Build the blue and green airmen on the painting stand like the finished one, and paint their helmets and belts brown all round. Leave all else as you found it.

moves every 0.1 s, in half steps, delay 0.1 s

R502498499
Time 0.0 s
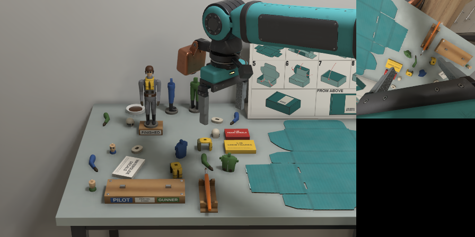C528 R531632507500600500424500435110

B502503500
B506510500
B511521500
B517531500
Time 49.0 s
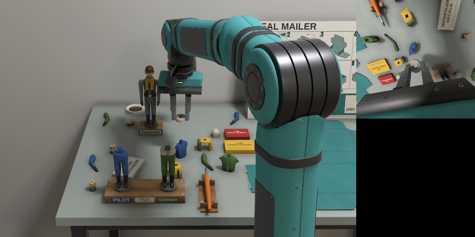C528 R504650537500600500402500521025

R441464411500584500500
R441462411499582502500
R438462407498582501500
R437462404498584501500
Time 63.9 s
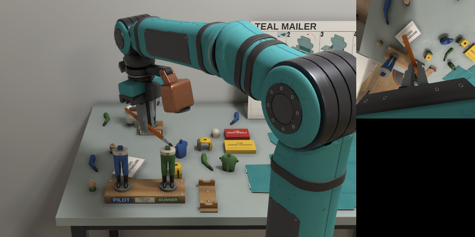C528 R486642508508599492568500573009

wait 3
R499498487
R496498478498496499500
R476496465500470500500
R458494455503440503500
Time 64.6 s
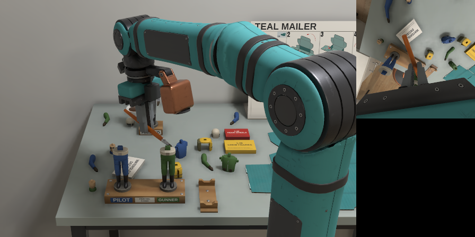C528 R484642505509599492564500577009

R450492447504420507500
R457488437503414511500
R467490429501410511500
R479494424500406506500
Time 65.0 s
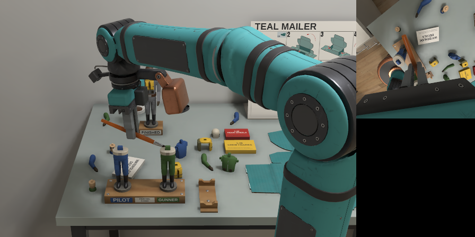C528 R476641495506600500514500599009

R492500421501404498500
R507504421500402492500
R521506423503402490500
R534506426505402491500
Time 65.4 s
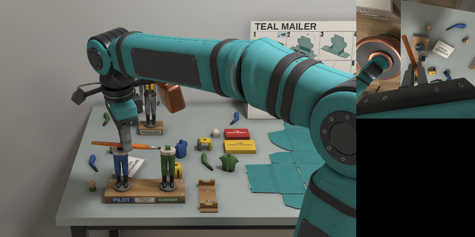C528 R476642481508600505451499587010

R545504433504404495500
R556502439503404497500
R562500448501406498500
R571498459501404498500
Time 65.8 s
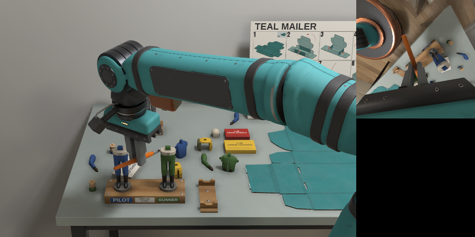C528 R485642469505599512408499540010

R573498474500406500500
R576498487500406500500
R575498498501410498500
R573498507502414499500
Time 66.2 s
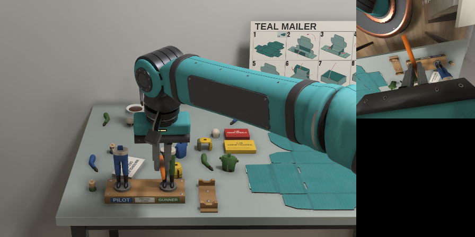C528 R499642466496599512402499479010

R570498517502416499500
R569498527502416499500
R565498536501414498500
R561498543501416498500
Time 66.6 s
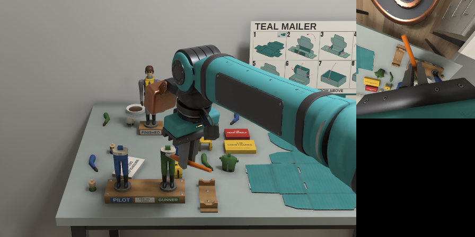C528 R512642470490599509428499431009

R557498551501414498500
R550500559502410499500
R540500567502408499500
R528498574501404498500
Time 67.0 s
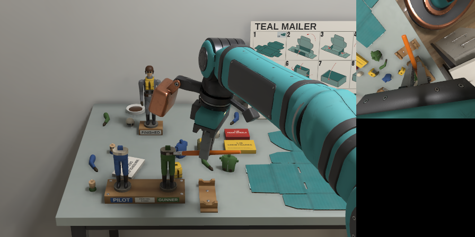C528 R521642481486599503478500402009

R514498576501402498500
R501500579500400500500
R487500577500402500500
R476500574500406500500
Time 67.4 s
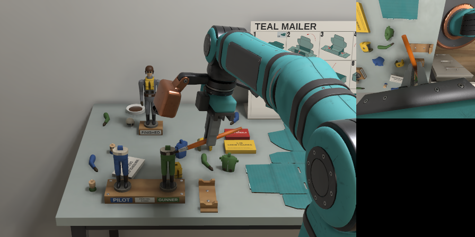C528 R522642496487599494541500409009

R464498571500408500500
R452498564502406501500
R440496554502404501500
R431496541502402501500
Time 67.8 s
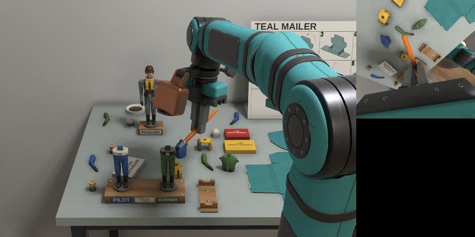C528 R513642508493599489586500450009

R422498528500402500500
R417500517499406502500
R421498508499418502500
R448498509499450502500
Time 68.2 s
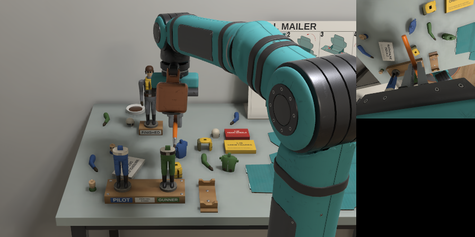C528 R499642513502599487600499509009

R478498511
hold
R503498503
hold
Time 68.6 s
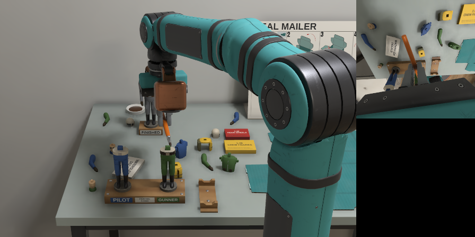C528 R496643515502599487598500518009

hold
hold
R500470508502506501500
R497444526502512499500
R494424561504526495500
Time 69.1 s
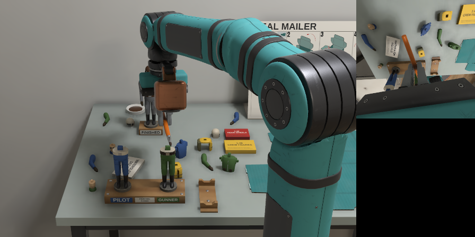C528 R496640516502599487599500516009

R490422589506538493500
R490426611508550492500
R490430620511556491500
R489438625513560489500
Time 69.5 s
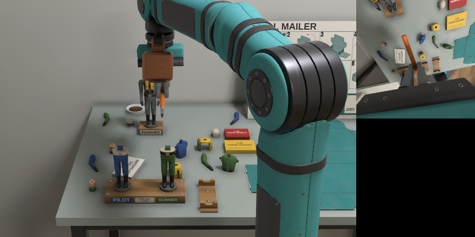C528 R494626532504599490599495490009

R488446627515564490500
R489460632515568490500
R488470636517570490500
R487490639517570490500
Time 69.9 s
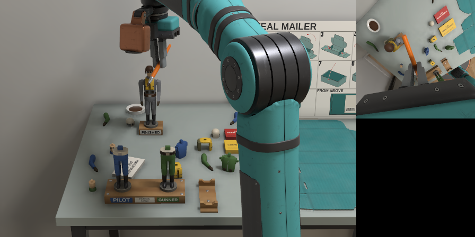C528 R492617557507600496586492450009

R486506637519570491500
R488534629521570491500
R489558617523570492500
R492584597522568494500
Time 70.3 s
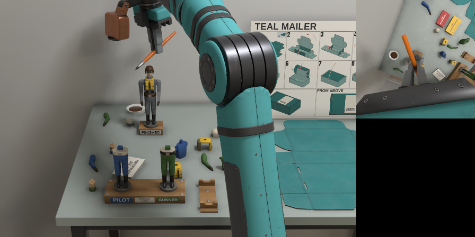C528 R489620582513599502555495417009

R494604581522564496500
R494618559522560496500
R495626542520556495500
R496626524518548496500
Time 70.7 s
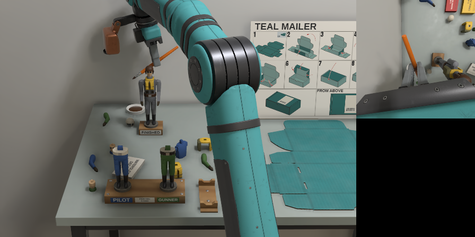C528 R488640597519598509517505402009

R498616514515538498500
R501592504510524501500
R501566498506514502500
R501540498
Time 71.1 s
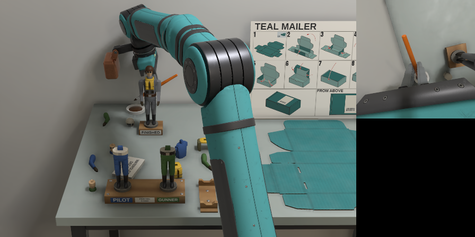C528 R488660600523597512494513401009

R501522498
R501508498
hold
R499500496501500498500
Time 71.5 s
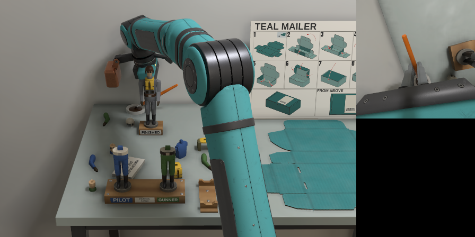C528 R488665600522597512492514401009

hold
hold
hold
R501470498498494499500
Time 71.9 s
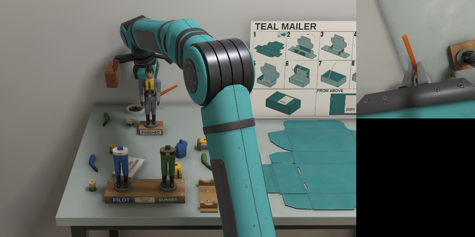C528 R488665600522597513492515401009

R499434496496488499500
R495392486492476500500
R491372473487462501500
R484366452483450502500
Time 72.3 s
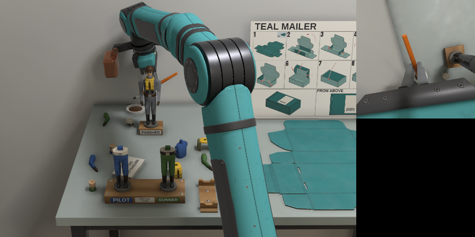C528 R487649598521597511507510401009

R477372432481442501500
R469388409481436503500
R463402393481430503500
R456424378478426504500
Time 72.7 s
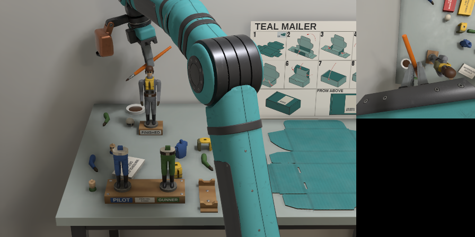C528 R482627583516599507546499411009

R453442369478424504500
R450462362480422505500
R451476358479422507500
R450490356481422507500
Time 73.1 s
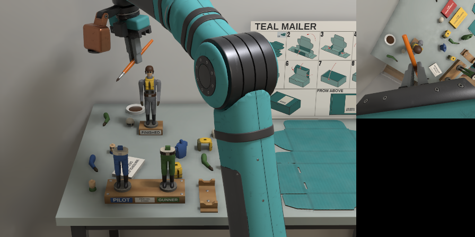C528 R473619558511599501583491445009

R450504358481422507500
R450518358483424508500
R451532360483426510500
R454546365485432510500
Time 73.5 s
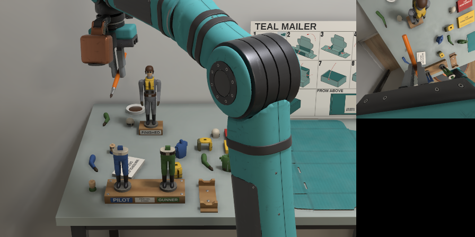C528 R464622532507600495599493493009

R456560374487436509500
R463574393490444508500
R472582414492454506500
R484574446495468505500
